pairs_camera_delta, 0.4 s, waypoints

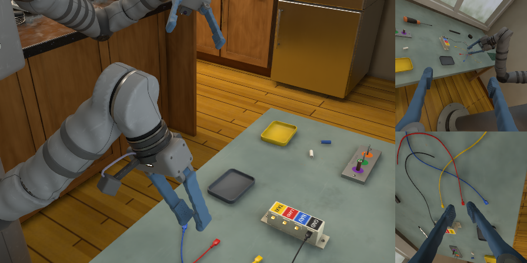R -8 147 703, 38 80 47, -73 -6 69, 26. L -3 -238 998, 11 84 -53, -86 -19 -47, 124. Camera 571, 0 -86 -52

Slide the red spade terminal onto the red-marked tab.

R: position x=+16 y=+16 z=+11 rotation rx=+0.0 ry=-5.3 rz=+9.8 grip=-9
